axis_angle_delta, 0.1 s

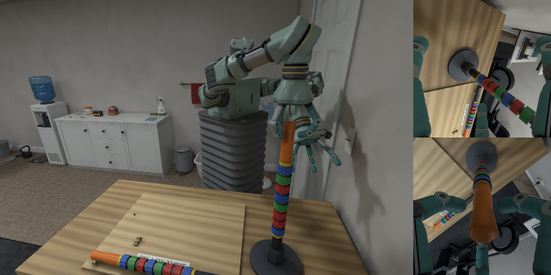R 583 -409 469, 1 -1 -100, 82 -58 1, 45, tips 0 -31 133, 26 15 133, -26 15 133. L 583 -202 296, 52 -36 -78, 84 2 55, 142, tips 0 82 147, 71 -41 147, -71 -41 147. Base. Camera 841 -910 671, -72 60 -35, 65 76 -4

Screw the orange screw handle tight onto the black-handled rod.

right position: 0.1 0.0 2.4; rotation: -0.07 -0.13 0.99 11.6; gripper: 4.6; thumb: 0.0 -0.1 0.0; index: 0.1 0.0 0.0; middle: 0.0 0.1 0.0
left position: 0.0 0.0 0.0; middle: 0.0 0.0 0.0
base: 0.0 0.0 0.0
